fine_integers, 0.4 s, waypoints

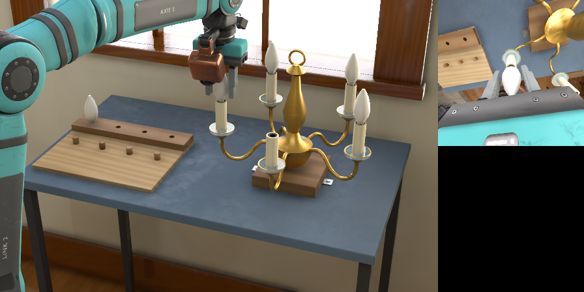R 695 -236 220, 0 0 -100, -2 -100 0, 44. Base. Camera -699 -711 912, 82 28 -49, 32 -95 -1
69492,-23633,22008,-31412,392,47,4366,0,0,0

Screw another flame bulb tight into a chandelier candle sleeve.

69489,-23635,21989,-27872,-14456,64,4366,1,-5,-2
